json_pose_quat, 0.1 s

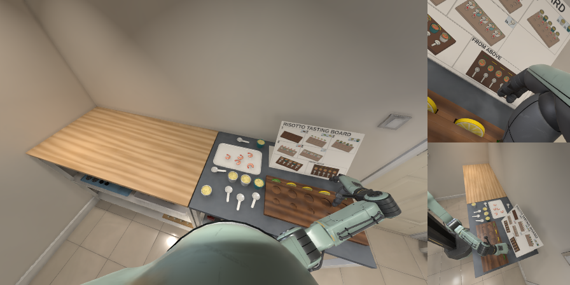R 586 -509 62, 11 -5 -99, 98 -15 12, 115, tips 19 -12 148, 31 125 149, 8 125 150, -13 48 79. Base. Camera 107 21 787, 66 18 -73, 26 -96 0
{"arm": {"position": [0.586, -0.509, 0.062], "rotation": [0.057, 0.759, 0.648, 0.026], "gripper": 0.115, "thumb": [0.019, -0.012, 0.148], "index": [0.031, 0.125, 0.149], "middle": [0.008, 0.125, 0.150], "ring": [-0.013, 0.048, 0.079]}, "base": [0.000, 0.000, 0.000]}

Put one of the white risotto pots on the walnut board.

{"arm": {"position": [0.584, -0.490, 0.063], "rotation": [0.055, 0.762, 0.645, 0.022], "gripper": 0.102, "thumb": [0.019, -0.003, 0.149], "index": [0.031, 0.117, 0.150], "middle": [0.008, 0.114, 0.150]}}
